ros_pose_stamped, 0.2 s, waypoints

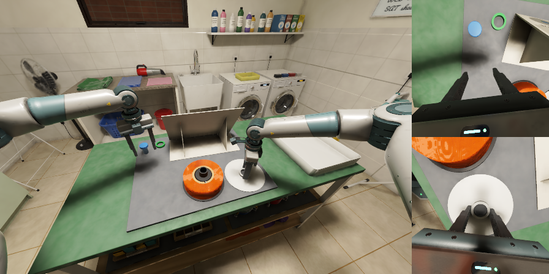R 603 -151 32, 0 0 -100, 99 -13 0, 55. L 600 337 147, 0 -1 -100, 59 -81 1, 75. Base. Camera 141 9 600, 79 7 -61, 9 -100 0
right_pose: {position: {x: 0.6033, y: -0.1508, z: 0.0325}, orientation: {x: -0.750, y: -0.661, z: 0.000, w: 0.002}}
right_gripper: {position: 0.0551}
left_pose: {position: {x: 0.6002, y: 0.3367, z: 0.1468}, orientation: {x: 0.950, y: 0.311, z: 0.000, w: 0.003}}
left_gripper: {position: 0.0749}
base: {forward: 0.0000, left: 0.0000, turn_left: 0.000}

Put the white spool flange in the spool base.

right_pose: {position: {x: 0.6032, y: -0.1503, z: 0.0308}, orientation: {x: -0.751, y: -0.661, z: 0.001, w: 0.003}}
right_gripper: {position: 0.0450}
left_pose: {position: {x: 0.6392, y: 0.3626, z: 0.1518}, orientation: {x: 0.858, y: 0.513, z: 0.000, w: 0.001}}
base: {forward: 0.0000, left: -0.0001, turn_left: 0.000}
